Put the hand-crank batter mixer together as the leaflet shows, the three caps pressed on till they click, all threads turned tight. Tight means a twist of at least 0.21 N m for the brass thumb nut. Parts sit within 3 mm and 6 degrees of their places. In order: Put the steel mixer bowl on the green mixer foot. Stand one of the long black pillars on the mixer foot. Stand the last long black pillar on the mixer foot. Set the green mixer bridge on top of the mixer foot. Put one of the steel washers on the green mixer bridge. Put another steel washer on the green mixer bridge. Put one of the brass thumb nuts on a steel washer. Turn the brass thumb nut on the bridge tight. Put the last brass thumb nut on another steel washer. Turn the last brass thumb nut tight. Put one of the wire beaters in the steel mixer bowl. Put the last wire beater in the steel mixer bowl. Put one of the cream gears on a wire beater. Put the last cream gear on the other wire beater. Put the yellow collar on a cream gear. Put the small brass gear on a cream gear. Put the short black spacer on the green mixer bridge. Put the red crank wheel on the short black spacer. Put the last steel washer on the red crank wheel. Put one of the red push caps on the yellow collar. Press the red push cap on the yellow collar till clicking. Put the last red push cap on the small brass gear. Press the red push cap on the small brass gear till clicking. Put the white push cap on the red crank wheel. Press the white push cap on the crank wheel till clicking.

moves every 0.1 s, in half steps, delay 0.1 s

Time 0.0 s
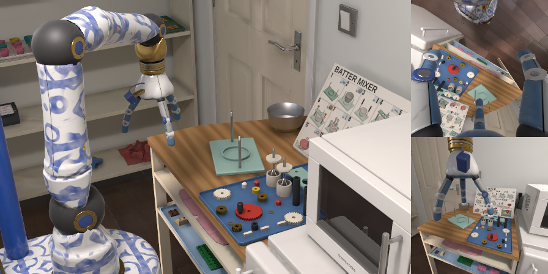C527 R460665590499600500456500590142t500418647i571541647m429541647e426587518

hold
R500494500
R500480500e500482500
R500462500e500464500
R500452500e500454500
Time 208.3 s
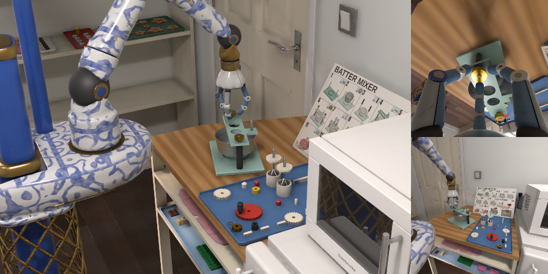C527 R510706700500600500575500434037t500474647i523513646m477514647e451592677

R500500500500384500500
R500500500500386500500
R500500500500386502500
R500500500500384502500
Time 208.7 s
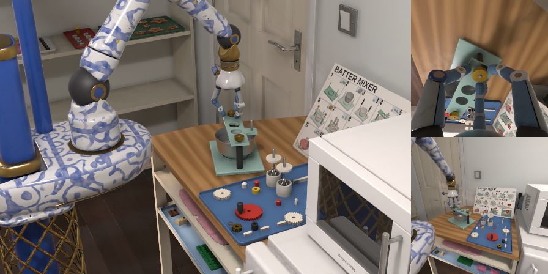C527 R510706700500600500599500512037t500474647i523513646m477514647e455591671

R500500500500384502500
R500500500500388502500
R500500500498408500500
R500500500500432500500
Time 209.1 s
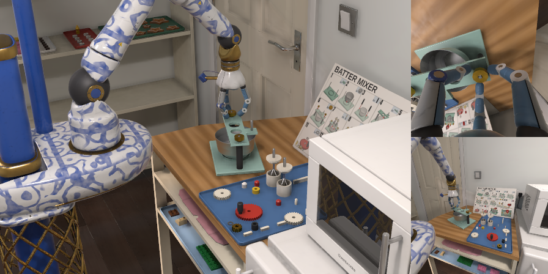C527 R510706700500600500560500580037t500474647i523513646m477514647e458591666

R500500500500464500500
hold
hold
R498498500500500500500
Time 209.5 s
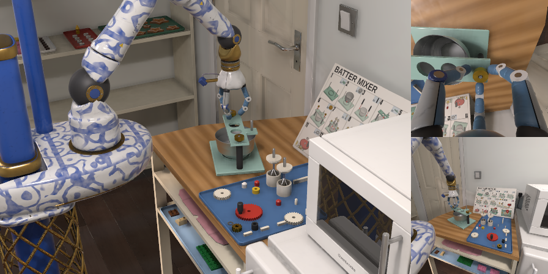C527 R510706700500600500540500592037t500474647i523513646m477514647e460591664

hold
R500500500
hold
hold
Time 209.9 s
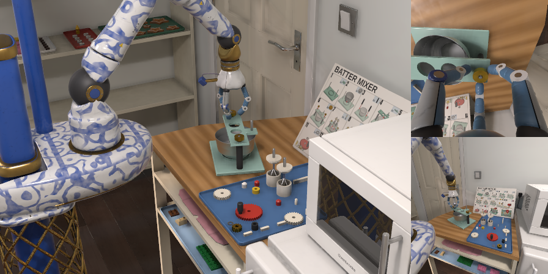C527 R510706700500600500540500592037t500474647i523513646m477514647e460591664

R498498502
R498498504t500503500i498499500m502498500
Rt500505500i496498500m504497500
Rt500505500m504497500
R500500500t500505500i496498500m504498500
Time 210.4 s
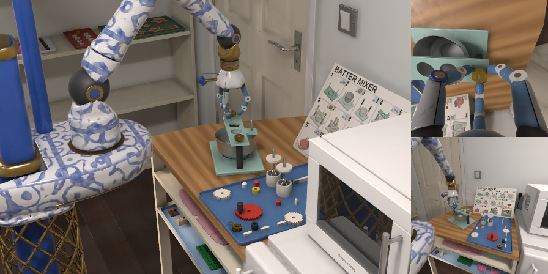C527 R510706701500600500540500592033t500476647i521512646m479512647e459591664

Rt500501500i496498500m504498500
Ri496498500m505498500
Rt500502500i500499500m501499500
Rt500507497i494496497m507496496
Rt500512495i488493494m513493493
Rt500515493i484491491m517490490
R500500500500504500500m516491491
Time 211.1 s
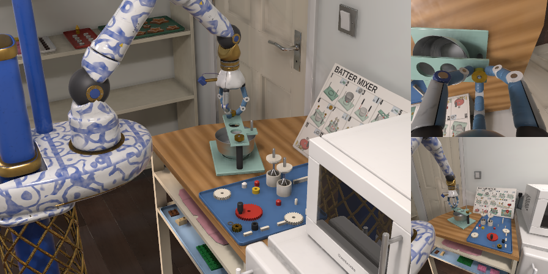C527 R510706701500600500540500592024t500479647i517510646m483510646e460591664

R500500500500518500500
R500498500500538500500
R500498500500564500500t500509496i489495495m511493495
R500498500500584500500i489496495m510492495
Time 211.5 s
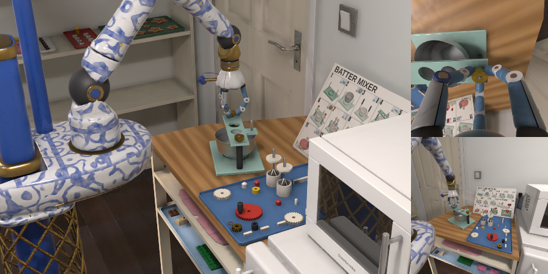C527 R510706701500600500552500586023t500480646i517508646m483511646e459591665

R500498500500592498500t500510496i488496494m511491494
R500498500500594498500t500511495i486495493m513490493
R500498500502594498500t500513495i484494493m514489492
R500498498502594498500t500513494i484493492m515489491
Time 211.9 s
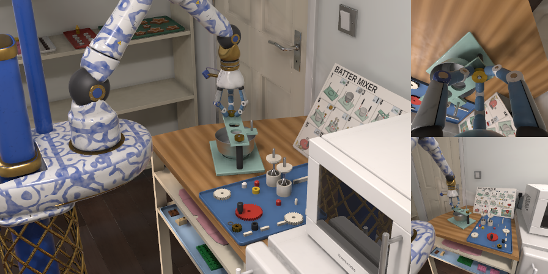C527 R510706701500600500592500538023t500480646i517509646m483511646e456591669

R500498498500594500500
R500498498500590500500m515488491
R500498498500574498500
R500498498500558498500i483495491
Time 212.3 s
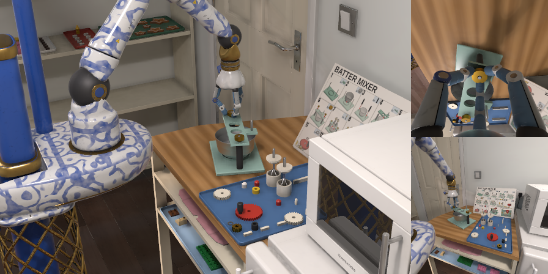C527 R510706701499600500596500473023t500481646i517508646m484511646e454592674

R500498500500556500500t500511496i485496493m511489493
R500498498500560500500t500512495i483496492m513487492
R498498498500562498500i482496491
R498498498500558498500t500509496i486499494m508489494
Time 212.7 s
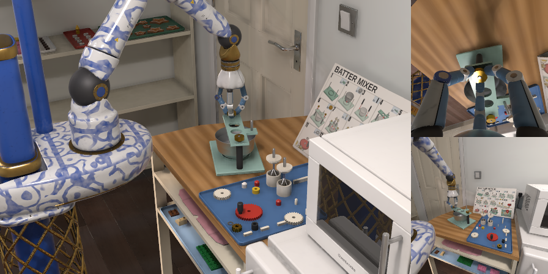C527 R510706701500600500576500435023t500480646i517508646m484511646e452592677

R498498498500538500500t500510496i485498494m510488494
Rt500511495i483497493m511487493
Rt500513494i481497491m513486491
hold
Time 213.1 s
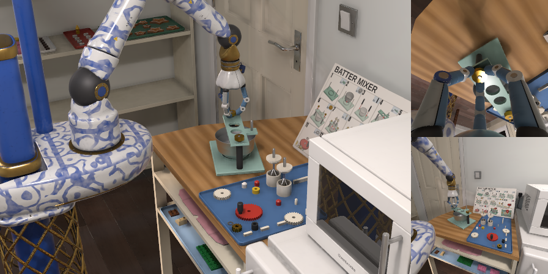C527 R510707701500600500555500416023t500481646i518508646m484511646e451592679

Ri480497491
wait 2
Rt500518491i474494486m519482486
R498498498500500500500t500520489i471492483m522480483
R498498498500506500500
R498498498500516500500i471493483
R498498498500526500500
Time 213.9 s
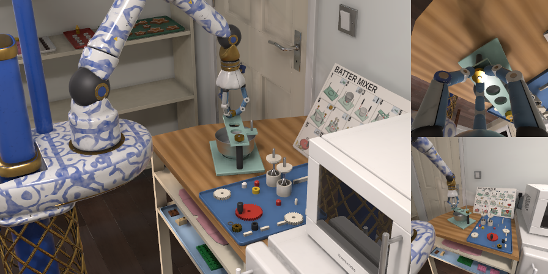C527 R510707701500600500552500415022t500481646i517508646m484511646e451593679

R498496498500532500500m522479483
R498496498500536500500
R498498498500536500500
R498496498500536500500i470494483
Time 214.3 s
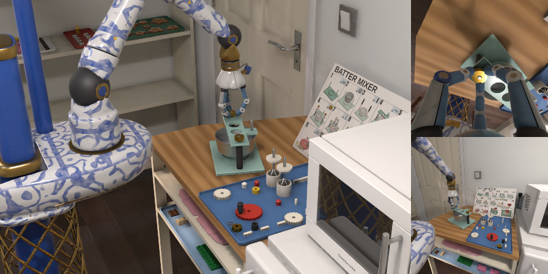C527 R510707701500600500531500405022t500481646i517508646m484511646e450593680

R498496498500538500500
R498498498500538500500
R498496498500536500500t501519490i470496483m521478483
R498496498500530500500
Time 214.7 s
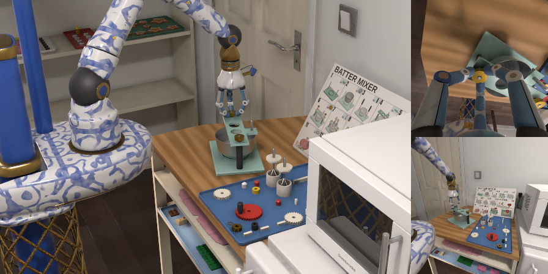C527 R510707701500600500505500400021t500482646i517507646m484512646e449594682

R496498498498522500500t501519490i469497482m521476482
R496496498498512500500
hold
R496496498500502500500i468498483m520476483
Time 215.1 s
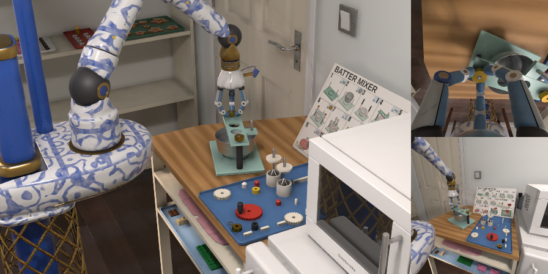C527 R510707701500600500493500400021t500482646i517507646m484512646e448594684

hold
hold
R496498498500506500500t501519490i468499482m520475482
R496498498500512500500
R496496498500518500500
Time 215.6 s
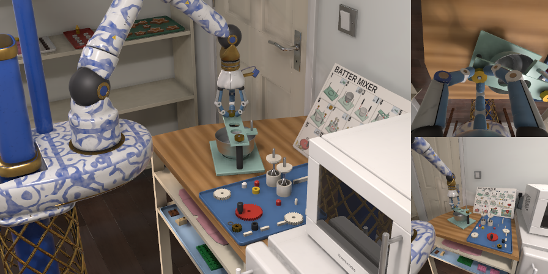C527 R510707701500600500490500401021t500482646i517507646m484512646e448594684

R496496498500522500500t501519490i468500482m519474482
R496496498500520500500
R496496498500514500500t501519491i467501482
R496496500500508500500
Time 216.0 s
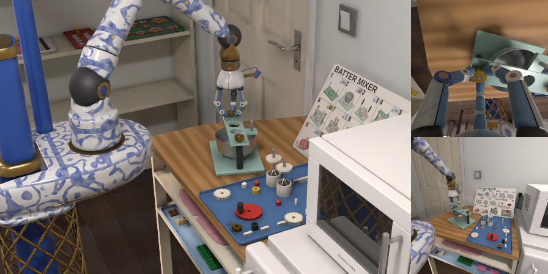C527 R510707701500600500477500403021t500482646i517507646m484511646e448594684

hold
hold
Rt501519490m519473482
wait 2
R496498498500506500500t501519490m519472481
R496498498500512500500t501519490
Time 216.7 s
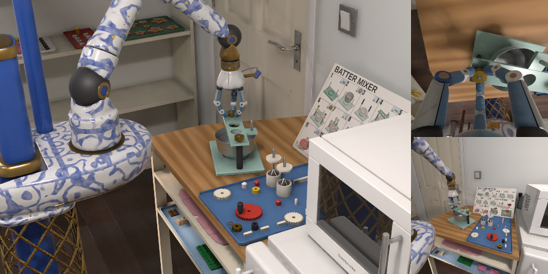C527 R510707701500600500475500403021t500482646i517507646m483511646e447594685

R496496500500518500500t501519491m519473482
R496496500500520500500t501519491
R496498500500520500500t501519490
R496498500500516500500t501519490
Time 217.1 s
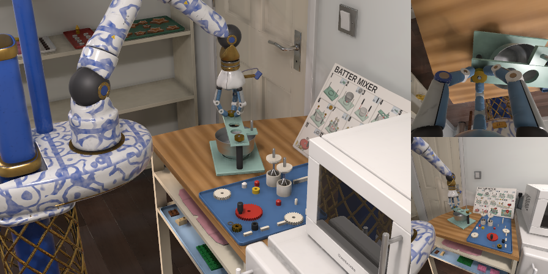C527 R510707701500600501465501406022t500482646i517507646m483510646e447595685

hold
Rt501519490m519472481
Rt501519490
Rt501519490
Rt501519490
Rt501519490
Rt501519490
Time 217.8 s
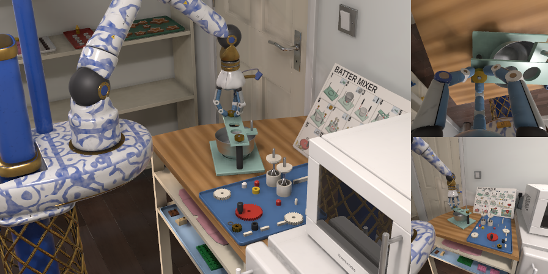C527 R510707701500600501461501408022t500482646i517507646m482510646e447595686

Rt501519490
Rt501514493i474498487m519480486
Rt500505498i492499497m506493497
Rt500499500i500501500m499500500
Rt500499500i500502500m498500500
Rt500499500i500503500m497500500
R498498498t500498500i500503500
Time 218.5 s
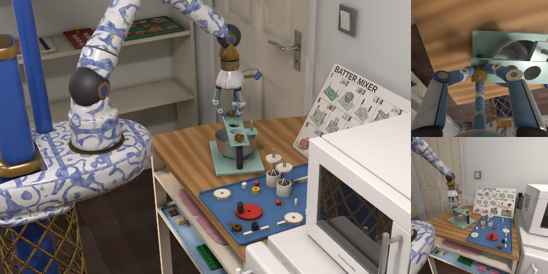C527 R510706701500600500460501408026t500479647i520506647m481511647e446595686

Rt500495500i502504500m496502500
Rt500494499i503505499m497502500
Rt500496500i502504500
hold
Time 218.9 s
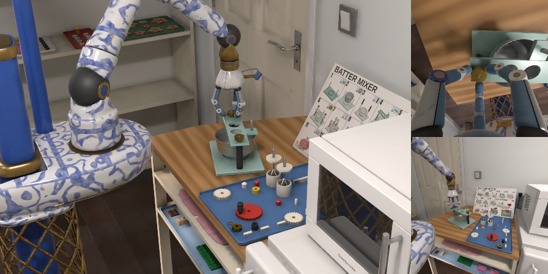C527 R510706701500600500460500408035t500474646i522511646m478513646e446595686

hold
hold
R500486500
R500470500
R503452492500492500500
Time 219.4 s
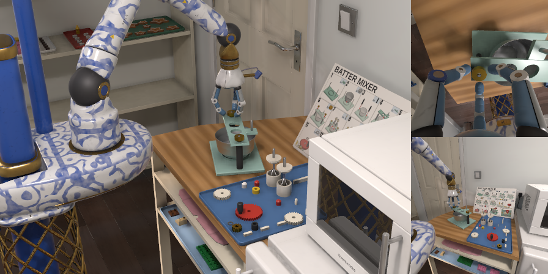C527 R510704701500600500460500408037t500473647i523513647m477513647e446594685

R508444481498482502500t500503500i498499500m502499500
R523448452498466502500t500505500i496498500m504498500
R533460425500452502500t500505500i496498500
R541478407500438502500t500505500i496498500m504498500
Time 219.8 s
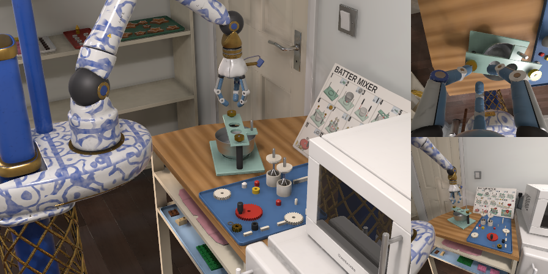C527 R513694694500600500477500403031t500477647i521512647m480512647e444590680

R541494404500430500500t500505500i496498500m504497500
R541502404498426500500t500505498i494496497m506496497
R539504405498426502500t500502500i498499500m501499500
R539506407500424502500t500504499i495497498m505497498
